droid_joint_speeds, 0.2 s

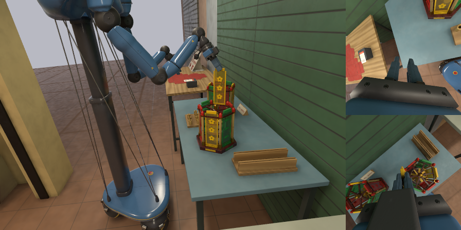R joints -21 29 104 -26 -109 36, 622 -112 1201, 47 -27 -84, -49 -87 1, 9. L joints 32 -6 129 0 -91 116, 423 426 1085, 45 27 -85, -42 -78 -47, 24. Torso joints 835. Base. Camera 322 -1198 1447, 1 91 -42, 99 -5 -9

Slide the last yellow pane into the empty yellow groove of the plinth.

[0.00, -0.02, 0.02, 0.00, 0.00, 0.00, 0.93, 0.00, 0.00, 0.00, 0.00, 0.00, 0.00, 0.75, 0.000, 0.000, 0.000, 0.00]
